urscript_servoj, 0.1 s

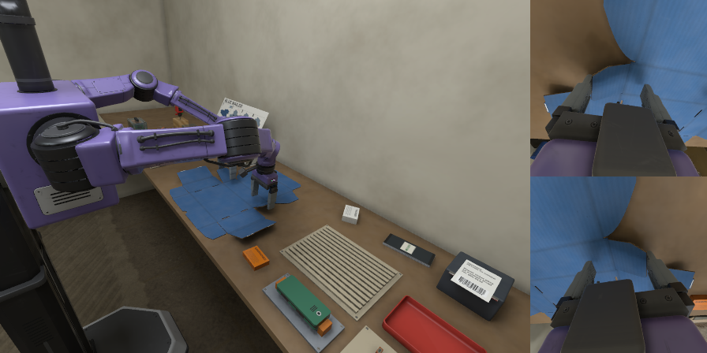R joints 95 25 60 71 -52 -75 64, 592 -154 39, 0 4 -100, -3 -100 -4, 91. L joints 100 12 47 64 -38 -69 55, 602 109 39, 0 -4 -100, -3 -100 4, 87. Torso joints 754. Base. Camera 50 -768 563, 59 66 -46, 76 -65 5
servoj([1.6642, 0.4380, 1.0410, 1.2444, -0.9146, -1.3080, 1.1114]) # right
rq_move(8) # right
servoj([1.7501, 0.2161, 0.8259, 1.1155, -0.6698, -1.2033, 0.9641]) # left
rq_move(19) # left
set_torso([0.754])
set_base([0.000, 0.000, 0.0000])

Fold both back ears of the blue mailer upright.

servoj([1.6888, 0.4590, 1.0783, 1.2685, -0.8610, -1.3008, 1.0906]) # right
rq_move(81) # right
servoj([1.7782, 0.2382, 0.8688, 1.1397, -0.6210, -1.2006, 0.9442]) # left
rq_move(82) # left
set_base([0.000, 0.000, -0.0001])
